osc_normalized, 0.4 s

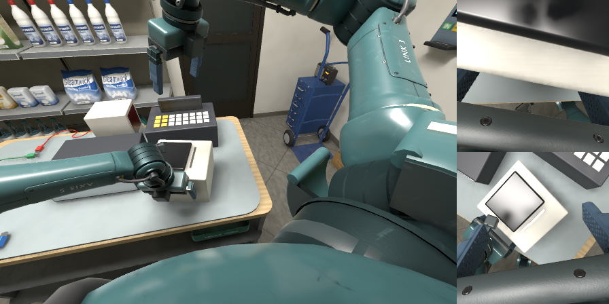R 482 -225 374, 34 9 -94, 27 -96 1, 105. L 410 -109 79, 18 -16 -97, -67 -74 0, 105. Base. Head -40 45. Camera 89 -50 540, 54 -46 -70, -64 -77 0

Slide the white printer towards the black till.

[0.000, 0.000, 0.000, 0.000, 0.000, 0.000, -0.91, 0.113, -0.098, -0.003, 0.000, 0.000, 0.000, -0.91, 0.002, -0.002, -0.001, 0.000, 0.000]
